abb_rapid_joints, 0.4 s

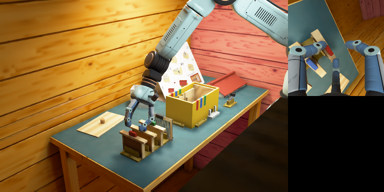R joints -18 45 95 67 32 -57, 543 314 137, 16 58 -80, 93 18 32, 50, tips 0 -33 146, 28 16 147, -28 16 147. Torso joints 314. Base. Camera 98 1192 663, 38 -84 -39, -92 -40 -3
MoveAbsJ [-18.0,44.8,95.1,67.1,31.6,-56.6], vmax, fine, tool0;
g_MoveTo 49.7;
Set_thumb [0.0,-32.9,146.3];
Set_index [28.5,16.3,146.6];
Set_middle [-28.5,16.3,146.6];
Set_torso [313.6];
Set_base [0.0,0.0,0.0];

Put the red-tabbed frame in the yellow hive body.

MoveAbsJ [-18.9,45.4,94.7,69.9,30.2,-55.7], vmax, fine, tool0;
g_MoveTo 50.1;
Set_thumb [0.0,-33.1,146.4];
Set_index [28.5,16.7,146.6];
Set_middle [-28.5,16.7,146.6];
